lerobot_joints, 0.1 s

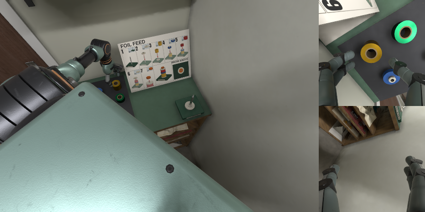R joints -56 5 91 -43 29 45, 164 -184 28, 77 36 -52, 57 -2 82, 126, tips 0 -75 146, 12 74 147, -12 74 147. L joints 3 51 62 53 -75 3, 380 623 95, 0 0 -100, -91 -42 0, 68, tips 0 43 146, 12 -42 147, -12 -42 147. Torso joints 929. Base. Head 39 61. Camera 101 43 822, 37 30 -88, 63 -78 0
{"right_j1.pos": -55.7, "right_j2.pos": 5.3, "right_j3.pos": 91.4, "right_j4.pos": -42.5, "right_j5.pos": 28.9, "right_j6.pos": 45.5, "right_grip.pos": 100, "right_thumb_x.pos": 0.0, "right_thumb_y.pos": -74.9, "right_thumb_z.pos": 145.6, "right_index_x.pos": 11.5, "right_index_y.pos": 73.6, "right_index_z.pos": 146.7, "right_middle_x.pos": -11.5, "right_middle_y.pos": 73.6, "right_middle_z.pos": 146.7, "left_j1.pos": 3.2, "left_j2.pos": 50.7, "left_j3.pos": 61.8, "left_j4.pos": 52.6, "left_j5.pos": -75.5, "left_j6.pos": 2.8, "left_grip.pos": 54, "left_thumb_x.pos": 0.0, "left_thumb_y.pos": 43.0, "left_thumb_z.pos": 145.5, "left_index_x.pos": 11.5, "left_index_y.pos": -41.9, "left_index_z.pos": 146.6, "left_middle_x.pos": -11.5, "left_middle_y.pos": -42.3, "left_middle_z.pos": 146.7, "t1.pos": 928.6, "forward.pos": 0.0, "left.pos": 0.0, "turn_left.pos": 0.0, "pan.pos": 39.0, "tilt.pos": 61.3}

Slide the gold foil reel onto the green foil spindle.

{"right_j1.pos": -55.7, "right_j2.pos": 5.3, "right_j3.pos": 91.4, "right_j4.pos": -42.6, "right_j5.pos": 28.9, "right_j6.pos": 45.5, "right_grip.pos": 100, "right_thumb_x.pos": 0.0, "right_thumb_y.pos": -74.9, "right_thumb_z.pos": 145.6, "right_index_x.pos": 11.5, "right_index_y.pos": 73.6, "right_index_z.pos": 146.8, "right_middle_x.pos": -11.5, "right_middle_y.pos": 73.6, "right_middle_z.pos": 146.8, "left_j1.pos": 5.7, "left_j2.pos": 47.7, "left_j3.pos": 57.4, "left_j4.pos": 49.8, "left_j5.pos": -74.0, "left_j6.pos": 0.6, "left_grip.pos": 54, "left_thumb_x.pos": 0.0, "left_thumb_y.pos": 43.0, "left_thumb_z.pos": 145.5, "left_index_x.pos": 11.5, "left_index_y.pos": -42.2, "left_index_z.pos": 146.6, "left_middle_x.pos": -11.5, "left_middle_y.pos": -42.6, "left_middle_z.pos": 146.7, "t1.pos": 928.6, "forward.pos": 0.0, "left.pos": 0.1, "turn_left.pos": 0.0, "pan.pos": 39.0, "tilt.pos": 61.3}
